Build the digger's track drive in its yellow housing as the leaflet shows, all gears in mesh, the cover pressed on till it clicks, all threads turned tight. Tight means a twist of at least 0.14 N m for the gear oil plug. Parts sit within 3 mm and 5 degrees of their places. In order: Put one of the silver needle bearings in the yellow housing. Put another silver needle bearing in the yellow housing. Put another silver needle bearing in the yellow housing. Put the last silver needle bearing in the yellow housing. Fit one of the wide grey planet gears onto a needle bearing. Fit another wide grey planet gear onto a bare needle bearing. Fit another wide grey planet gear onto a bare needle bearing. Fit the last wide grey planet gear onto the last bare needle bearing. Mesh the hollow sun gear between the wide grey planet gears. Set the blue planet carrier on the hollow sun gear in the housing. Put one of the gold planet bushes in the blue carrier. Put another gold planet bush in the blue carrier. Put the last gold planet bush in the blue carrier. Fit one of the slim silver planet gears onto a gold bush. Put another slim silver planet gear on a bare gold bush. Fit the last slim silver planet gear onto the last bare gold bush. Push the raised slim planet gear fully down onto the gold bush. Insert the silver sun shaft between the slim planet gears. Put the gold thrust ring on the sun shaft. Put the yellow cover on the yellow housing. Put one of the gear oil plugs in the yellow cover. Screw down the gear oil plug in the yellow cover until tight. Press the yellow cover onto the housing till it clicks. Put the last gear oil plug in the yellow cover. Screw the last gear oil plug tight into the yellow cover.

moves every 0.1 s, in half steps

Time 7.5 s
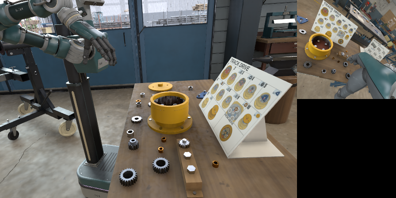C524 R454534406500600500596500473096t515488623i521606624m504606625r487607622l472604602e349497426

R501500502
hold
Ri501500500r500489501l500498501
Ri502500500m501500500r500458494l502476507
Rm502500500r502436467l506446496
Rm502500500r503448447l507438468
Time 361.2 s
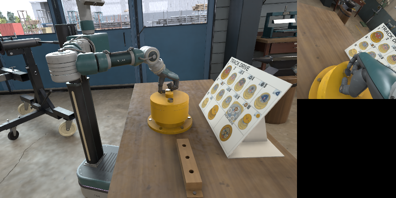C524 R518585447500600500585500553016t517525607i517568608m507544574r490540566l478539559e425534399

R500496504502410499500i501495500e541528513
R500496504502424499500t500503500i501495500
R497498503502458499500t500502500i500495500
R497498503499504498500t500501498i501496498r500500499
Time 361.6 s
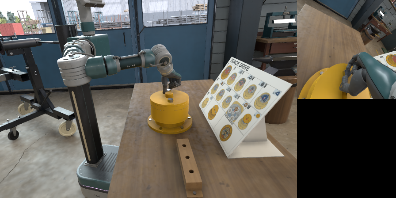C524 R519585448500600501549500587010t519529607i518563608m507544574r490540566l478539559e432538401

R498500501498550501500t500513493i503487492m500500498r500500497l501501498
R497500499498580501500t502523487i505479485m500500497
R497500499498590501500t503525486i504477483m500500497r500500497l501500497
R497502499499588498500t503526485i505476482m500500497r500500497l501500498
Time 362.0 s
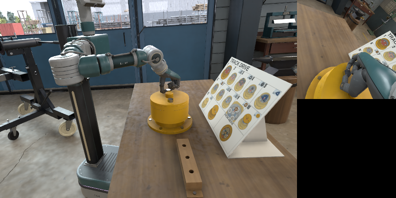C524 R519585447500600500583500556008t518530606i518563608m507544571r490540563l479540557e425536399

R497502499497586499500m500500497l500500498e490480498
R497502499498588501500t502525485i505475482m500500497r500500497l500500498
R498502501498590501500m500500497l500500498
R498504501497596499500t501524485i506476482m500500497r500501497l500501498
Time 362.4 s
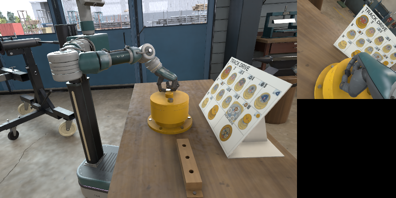C524 R518585447499600500600501497008t520531606i518563608m507544568r490540560l479540554e426534399

R496504502497606499500t500523486i505476483m500500497r500501497l500501498
R497502503497614499500e587500534
R497502503497616499500t500522487i505477484m500501497r500501498l500501498
R497502503497592499500t500512495i502487493m500500499r500501500l500500499
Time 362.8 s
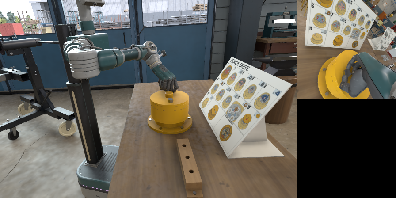C524 R518585448501600500569500428008t519531606i518563608m507544564r490541557l478541552e442534405

R499502503498548501500t501500500i500499500m500500501r500500501l500500501
Rt501499500i500501500
Rt501498500i500502500
Rt500497500i499503500
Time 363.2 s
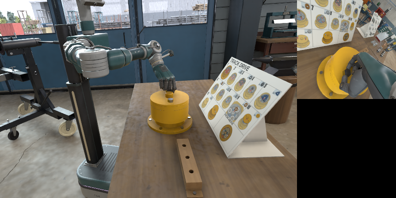C524 R518585448501600500552500415010t520529607i518564608m507544565r490541558l478541553e447535408

Rt500497500
Rt499494500i500505500m500499504r500500502l501499502
Rt498496500i500505500m500500506r500500504l501499504
Rt498499500i500505499m500500506
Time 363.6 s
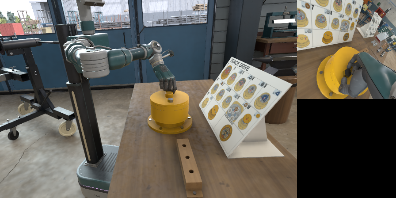C524 R518585448500600500552500415017t519524607i517569608m507543568r490541560l479540555e447535408

Rm499501505r500500504l500499504
R498500501500476500500t499501500i500500499m499500503r500500502e478494485
R499500498500434500500m499501504r500500502l500500502
R499500498503400501500i500498501m500501504r500500502
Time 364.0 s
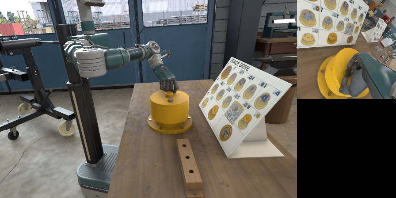C524 R518586448500600500569500427017t517524607i517570607m506543573r490541564l478539559e443534406

R500498500503386501500m500501502e404498455
R501498502502388499500m501500500
R500498504502396499500m500500499
R500500504502404499500
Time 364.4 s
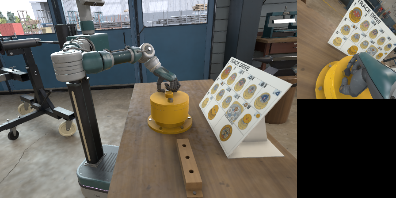C524 R518585447499600499600501496017t517525607i517569608m506544575r490541566l479539559e427534399

R500498504504410498500
R500498504504414498500i499500500
R500498504504416498500t500503500i500496500e509498500
R500496504501414497500t500505500i500495500
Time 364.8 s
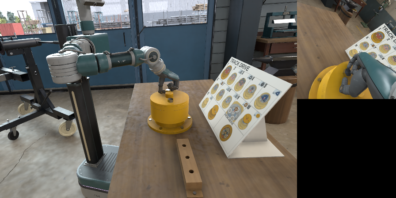C524 R519586447499600500584501555016t517525607i517568608m506544575r490541566l479539559e425535399

R500496504501410497500i501495500e536524513
R498498505502428499500i501494500
R500500504502462499500t501502500
R499498503500508500500t501503498i501495497m500500499
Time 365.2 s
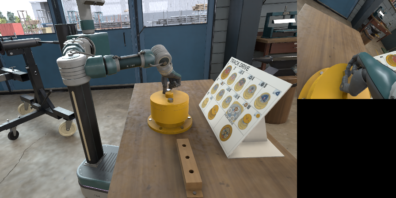C524 R519585448500600501550499587010t518529607i518563609m506544575r490541566l479539559e431538401

R498500501498554501500t500514493i503486491m500500497r500500498l500500498
R497502499498582501500t502523487i505479485r500500497l501500497
R497500499498590501500t501520490i503481488m500500497
R497502499498590501500t502522488i504479486m500500497r500500497l501501498
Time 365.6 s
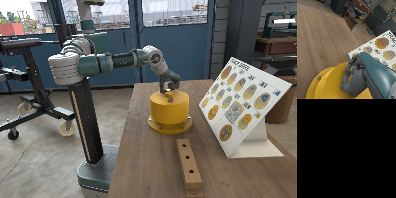C524 R519585447500600500584500554008t518530606i518563608m506544572r490541563l479539557e425536399

R497502499497588499500t502525485i505475482m500500497r500500497l501500498e494482496
R496502500497590499500t502525484m500500497l500500498
R497502499497592499500m500500497r500500497l500500498
R496502502500598500500t502524485i505476482m500500497l500500498e546494515
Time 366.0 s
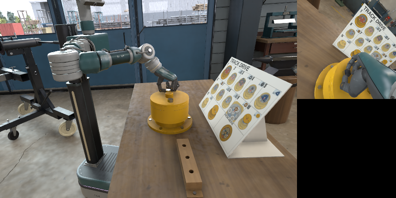C524 R518585447500600500600500494008t519530606i519563608m506544568r490541560l479540554e426534399

R496502502498608501500
R497502503498616501500t501523486i504476483m500500497r500501498l500501498
R497502503497616499500t500522488i504478485l500500499e598498549
R497502503496584500500t500510495i502489494m500500499r500500499
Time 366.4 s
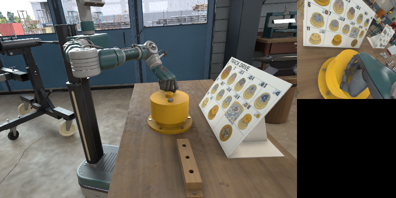C524 R518585448501600501566501425008t519531607i519563608m506544564r491541558l479540552e443533406

R499502503496540502500t501500500i499500500m500500502r500499501l500499501
Rt501499500i499501500
Rt501498500i500502500
Rt500497500i500502500
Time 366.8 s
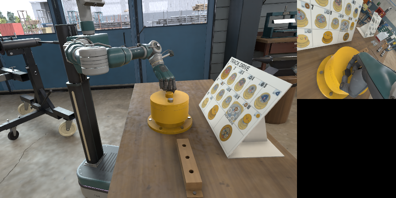C524 R518586448500600500552500415010t519529607i518564608m506544566r491540558l478539553e447533408

Rt500495500i500504500
Rt499494501i499506500m500500504r500500502l500500503
Rt498497500i499506500m500500502
Rm500500506r499501504
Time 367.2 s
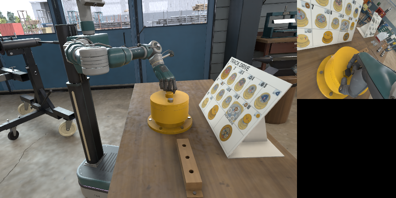C524 R518586448500600500552500415018t518523607i517569608m506543568r491540560l478539555e448533409

R499498503500498500500t499501499m500500507r499500504l500500502
R500500500500468500500i500499500m500500507r500500504
R501502497502424499500m500501505r500499503l501500502
R497500497502394499500m500501503r500500502
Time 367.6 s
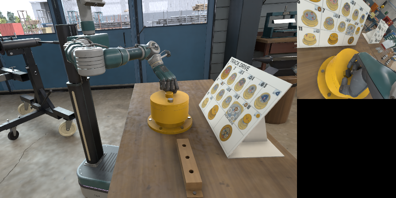C524 R519586447500600500571500430017t517524606i517570607m506543575r490540565l478539557e442533405

R496500502502384499500m500501500l501500502
R500500504502390499500i500499500m500500499
R502500504502400499500m500500498
R502500504502408499500
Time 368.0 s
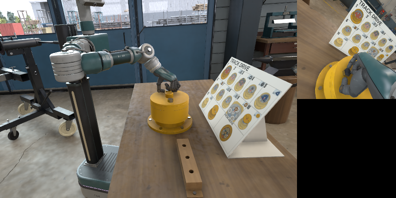C524 R518586447499600500600501499017t517525606i517569607m506544575r490540566l479539559e426534399

R500498504502412499500
R500496504502414499500i500500501
R500496504502414499500t500504500i500496501e514492503
R501496506504412498500t500505500i500495500
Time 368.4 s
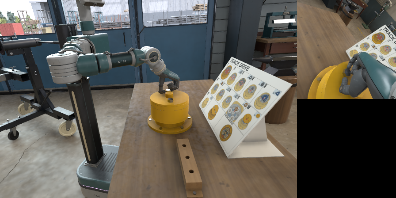C524 R519586447499600500582501557016t517525606i517568608m506544574r490540566l479539559e425534399

R500496504504412498500i500495500
R498498505502434499500t500503500i501495500
R498498505500468500500t500499500i501498499
R497500503500516500500t500510495i502488493m500500498r500500498l500500499
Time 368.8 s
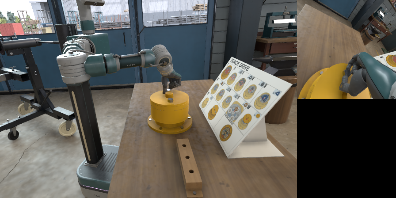C524 R519585448500600501549500587010t518529607i518563608m506544574r490540566l479539559e431536401

R498500501498560501500t501521489i504480487m500500497r500500497l500500497
R497500499498584501500t502522488i504480487m500500497
R497500499497586499500t502519491i504481490m500500497r500500497l501501497
R497502499497586499500t502520490i504480489m500500497r500500497l501501498
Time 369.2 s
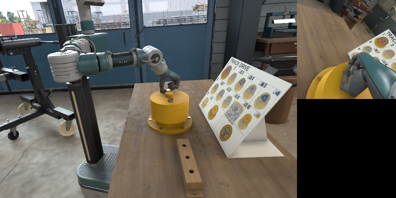C524 R519585447500600500585500553008t518530606i518563607m506544571r490540563l479540556e425534399

R497504499498586501500t502524486i505477485m500500497l501501498e496482500
R497504499498588501500t502526484i506475483m500500497r500500497l500500498
R497504499498590501500t502527483i506474482m500500497l500500498
R496504502497598499500m500500497r500501497l500500498
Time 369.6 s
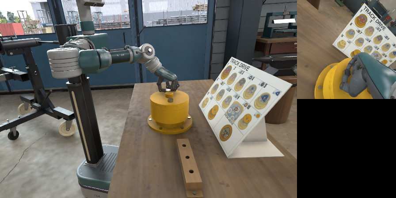C524 R518585447500600501600500494008t519530607i518563608m506544567r490540559l479540553e426531399

R496504502497608499500m500500497l500501498
R497504503498614501500
R497504503498616501500t501525484i506475483m500501498r500501498e597500547
R497504503498584501500
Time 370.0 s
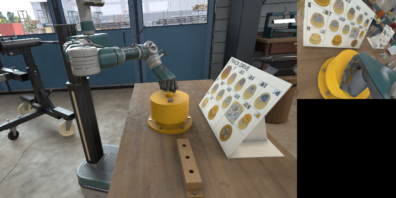C524 R518585448501600501566500425008t519531607i518563608m506544564r490541557l478541552e443531406

R499502503496540502500t500524485i505476484r499501499l500501499
Rt502523485r499502499
Rt502523486i505477485m500500499
Rt502521489i504479487r500501500
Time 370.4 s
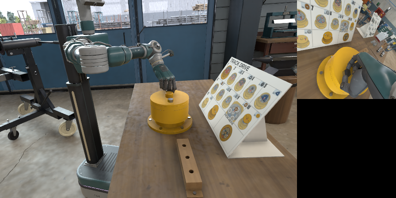C524 R518585448501600500552499415008t518530607i518563608m506545563r490543556l478542551e448531409

Rt500510495i501490495
R498504501501496502500t500499500i500499500m500500501r500499500
R498504501501470502500i500501500m500500501r500499500
R498504501501434502500t500498500i500502500
R497502499500410500500t500497500i500503500
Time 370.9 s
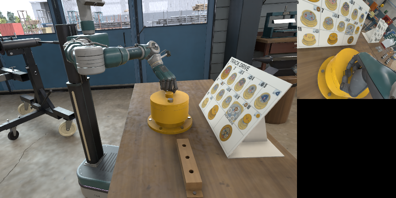C524 R519586448500600500569500428010t518529607i518564608m506545563r490542556l478542551e442532406

R497500499500402500500t499496500i500504500
R500500500500400500500t499495501i500506500m500499505r500500503l500500503
R502500504502402499500t498496499i499506500m500498507r500499503l501498505
R502500504502430499500t499498499i499505500m500498507r500498507l501497506
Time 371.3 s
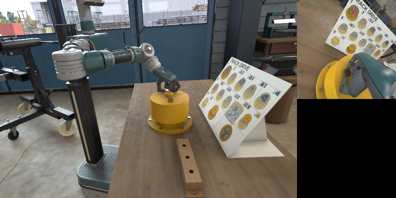C524 R518585447500600500599500489018t517524607i518569608m506544567r490542558l478542553e427533399

R501500502501466497500t499500499i499503500m500500506r500500504l500499503
Rt500501500r500500503l500500502
Rm500501503r500500504l500499503
Rt501506500i501494500l501499503
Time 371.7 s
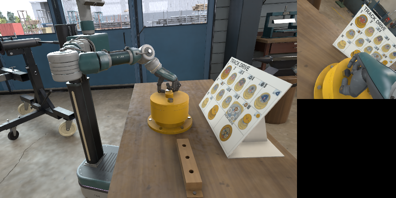C524 R519586447501600500600499503019t517524606i517572607m506543573r490541563l478540557e425534399

Rt501511500i501489501
Ri501488500
Rt500504500i500495500
Rt500505496i501494496m500500499r500500499l500500499
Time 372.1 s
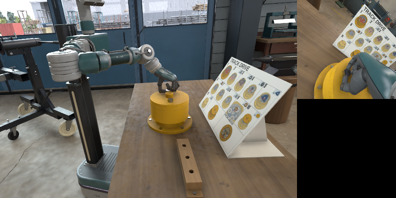C524 R518585447501600500600499503009t517530608i518563608m506544574r490540566l479539559e425534399

Rt502516490i504485489m500500497r500500497l500500497
Rt503524484i505478483
Ri503479485m500500497r500500497e503484501
R498498505498522501500t503528483i500475483m500500497r500500497l501501498e513484505
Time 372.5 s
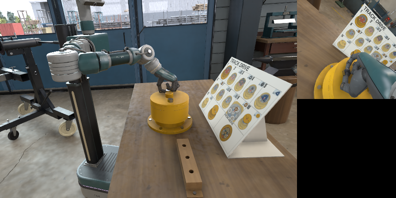C524 R519586447501600500600499503008t517530606i520563607m506544571r490540563l479539557e425533399

R498498501498552501500m500500497l501501498
R498500501498572501500i504474482m500500497r500500497l501501498
R498500501500576500500t506527482m500500497l500500498
R498500501498578501500m500500497r500501497l500500498
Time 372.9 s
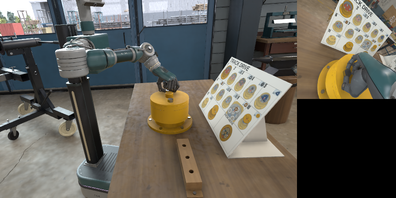C524 R518586448500600500592500461007t514531607i519563608m506544567r490540560l479540554e432532401

R498500501498578501500e565494528
R498500501498558501500t509527482i505473481m500500497r500501498l500501498
R497500499498528501500
Rt514527481m500501498r500501498
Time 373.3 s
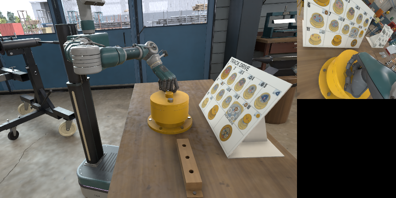C524 R519585449501600500572500430007t508532607i519564609m506544564r490541557l478541552e442531405

hold
Rt514526484i504474482l500501499
Rt507512494i501487494r499500500
Rt500499500i500499500m500499500r500499501l500500501
Ri500501500l500499501
Rt500498500i500503500
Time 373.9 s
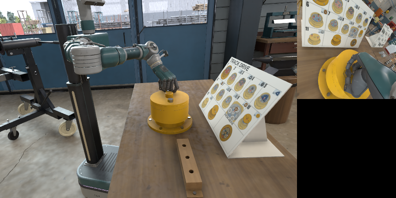C524 R519585448500600500571500430008t508531607i520564609m506544563r490541557l478541552e442531405

Rt499498500i499503500
Rt499495501i499505500
R499500503t503492501i498508500m500500505r500500503l500500502
Rt506493501i498509500m500500508r500499503l501497503
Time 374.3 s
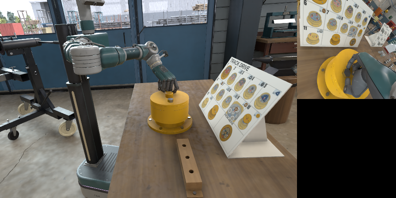C524 R518586447500600500570500429014t508527607i519568608m506544564r490541558l478541552e442531405

Rt509494500i498507499m500500509r499501505l501499505
Rt509497498i498504499m500500506r500499505
Rt507498498i498501499l500500503
Rt503503498i500497499m500500502r500499504l500500503
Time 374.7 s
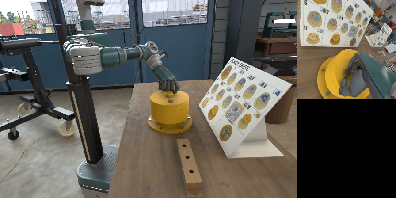C524 R518586447500600500571500429023t519521606i516575607m506543573r490540564l479540557e442531405

R499480503t500513497i502488497m500500499r500501500l501500500
R497456503500498500500t500523493i504480492m500500497r500501498l501501498
R492436501500486500500t501526490i504478489r500500497
R483432496500472500500t498490503i498508504m500500502r500500502l500500502
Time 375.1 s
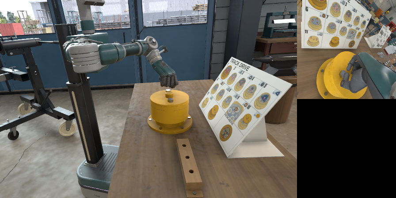C524 R518578447500600500573500432000t519541600i520556600m506543571r490541563l479540557e440528405

R476434491500464500500t497476506i497521507m500500502r500500502l500499503
R469442489502460499500t496472511i495526513m500500502r500500502
R467448488502460499500t497478514i497521516m500500502r500500501
R465454489500460500500t499482517i499518517
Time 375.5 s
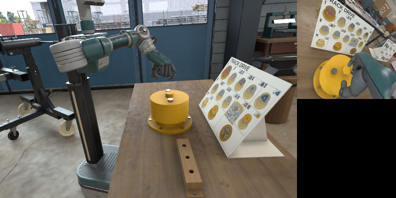C524 R512566445501600500589500454033t515515612i515582615m506543573r490540565l479539559e428526400

R464458487500460500500t502481513i500517511
R461460486501460502500t503482506i501512504
R460460485500460500500t500487500i500511499
R458462484500460500500t498491498
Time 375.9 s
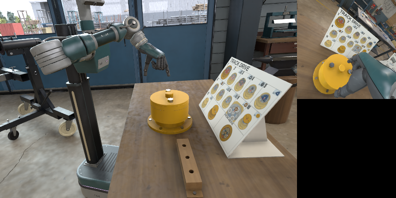C524 R505557441500600500598500481065t517492624i515602625m506543575r490540566l479539560e415526397

R453464483502460499500i500504499
R451464482503460501500
R451472482501464502500
R456480484500470500500
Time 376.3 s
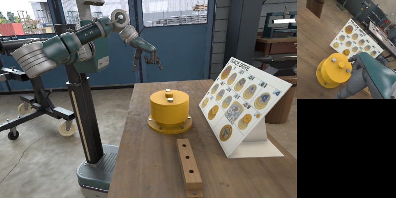C524 R495550437500600500600500508072t515488623i515605624m506543575r490540566l479539560e402527396

R471490489500482500500
R487496495500492500500
hold
hold
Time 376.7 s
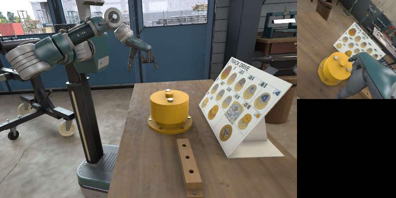C524 R491549435501600500599499517072t515488623i515606624m506543575r490540566l479539560e397528396

hold
hold
hold
hold
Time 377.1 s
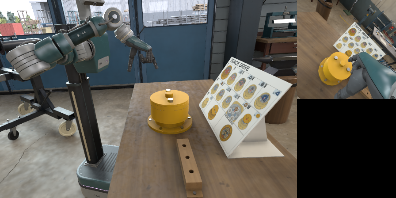C524 R491549435500600500599499517072t515488623i515606624m506543575r490540566l479539560e397528396

hold
hold
hold
hold
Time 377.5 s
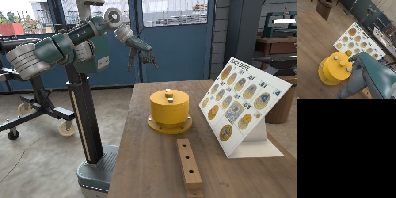C524 R491549435500600500599500517072t515488623i515606624m506543575r490540566l479539560e397528396

done
